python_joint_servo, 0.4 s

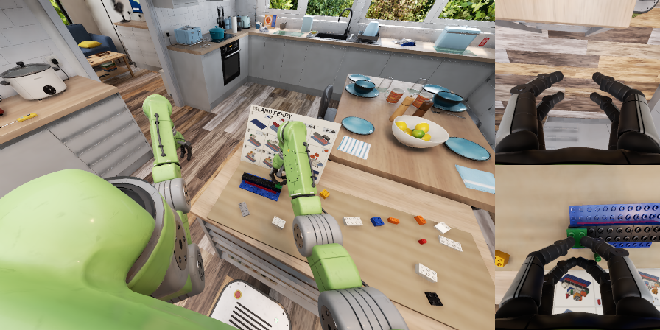R joints -33 40 23 51 116 153 55, 559 111 89, 0 -1 -100, -7 100 0, 6, tips 18 -10 147, 18 12 147, -18 4 146, -18 -7 146. L joints 46 2 92 21 66 -155 23, 405 529 146, 0 0 -100, -100 -4 0, 43, tips 18 30 146, 18 -29 146, -18 -30 146, -18 30 147. Torso joints 715. Base. Camera 103 39 680, 59 31 -75, 46 -89 0
right.servo_j([-0.574, 0.706, 0.393, 0.899, 2.020, 2.666, 0.954])
right.gripper.move(0.006)
right.move_thumb(0.018, -0.010, 0.147)
right.move_index(0.018, 0.012, 0.147)
right.move_middle(-0.018, 0.004, 0.146)
right.move_ring(-0.018, -0.007, 0.146)
left.servo_j([0.797, 0.031, 1.611, 0.371, 1.151, -2.699, 0.396])
left.gripper.move(0.043)
left.move_thumb(0.018, 0.030, 0.146)
left.move_index(0.018, -0.029, 0.146)
left.move_middle(-0.018, -0.030, 0.146)
left.move_ring(-0.018, 0.030, 0.147)
torso.move(0.715)
base.move(0.000, 0.000, 0.000)

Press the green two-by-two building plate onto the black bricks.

right.servo_j([-0.576, 0.699, 0.379, 0.920, 2.036, 2.646, 0.973])
right.gripper.move(0.000)
right.move_thumb(0.018, 0.005, 0.140)
right.move_index(0.018, -0.011, 0.136)
right.move_middle(-0.018, -0.014, 0.135)
right.move_ring(-0.018, 0.012, 0.136)
left.gripper.move(0.044)
left.move_index(0.018, -0.030, 0.146)
left.move_middle(-0.018, -0.029, 0.146)
left.move_ring(-0.018, 0.030, 0.146)
